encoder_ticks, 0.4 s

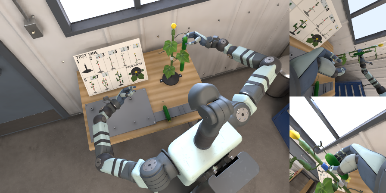R joints 127 80 26 92 -30 -26 3, 555 -355 1078, 30 95 -3, 95 -30 3, 26, tips 13 16 105, 18 54 106, 3 54 106, -10 54 102. L joints 48 35 128 76 37 -41 -15, 529 26 975, -40 -85 34, -74 51 43, 11, tips 12 -23 104, 13 -57 106, 6 -36 62, -8 -34 55. Torso joints 719. Base. Camera -57 273 2091, 41 -21 -89, -58 -81 -7
3489,2959,2349,3093,1712,1752,2082,26,13,16,105,18,54,106,3,54,106,-10,54,102,2599,2446,3501,2913,2465,1578,1879,11,12,-23,104,13,-57,106,6,-36,62,-8,-34,55,719,0,0,2048

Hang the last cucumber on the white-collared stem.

3489,2960,2349,3093,1712,1752,2082,44,12,9,104,18,66,105,3,66,105,-10,65,102,2599,2446,3501,2913,2465,1578,1879,11,12,-22,104,13,-56,106,5,-36,62,-8,-34,55,719,0,0,2048
